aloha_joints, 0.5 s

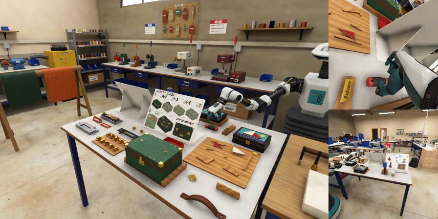R joints 68 22 58 7 -81 7, 691 -461 896, 0 0 -100, 93 -36 0, 30, tips 16 16 107, 16 79 108, 6 44 74, -10 40 66, -21 39 60. Torso joints 221. Base. Camera 1757 126 1457, -65 -66 -37, -71 70 0
[1.183, 0.380, 1.007, 0.125, -1.415, 0.128, 0.31, 0.016, 0.016, 0.107, 0.016, 0.079, 0.108, 0.006, 0.044, 0.074, -0.010, 0.040, 0.066, -0.021, 0.039, 0.060, 0.221, 0.000, 0.000, 0.000]

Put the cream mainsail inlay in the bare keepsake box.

[1.187, 0.369, 1.002, 0.112, -1.413, 0.129, 0.31, 0.016, 0.016, 0.107, 0.016, 0.079, 0.108, 0.006, 0.044, 0.074, -0.010, 0.040, 0.066, -0.022, 0.039, 0.059, 0.221, 0.012, 0.019, 0.010]
